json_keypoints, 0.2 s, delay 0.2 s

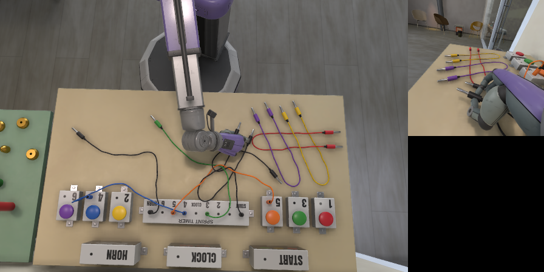R 433 397 31, -47 -2 -88, -3 100 0, 0, tips 18 35 106, 19 57 103, 7 32 70, -8 29 64, -16 31 56. Base. Camera 718 388 1120, -21 -9 -97, -38 92 0
{"arm": {"points": [489.1, 398.5, 136.9, 433.2, 386.6, 30.9, 432.7, 406.6, 30.9], "thumb": [18.2, 35.0, 105.9], "index": [19.2, 57.0, 102.9], "middle": [6.8, 32.4, 69.8], "ring": [-7.9, 28.8, 64.1], "little": [-16.5, 31.3, 55.8]}, "base": [0.0, 0.0, 0.000]}

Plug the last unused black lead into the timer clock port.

{"arm": {"points": [465.7, 345.2, 146.2, 409.8, 333.0, 40.2, 409.3, 353.5, 40.1], "thumb": [19.8, 50.4, 95.1], "index": [22.4, 44.5, 95.2], "middle": [6.8, 32.6, 70.0], "ring": [-8.1, 29.2, 62.7], "little": [-15.9, 31.3, 57.0]}}
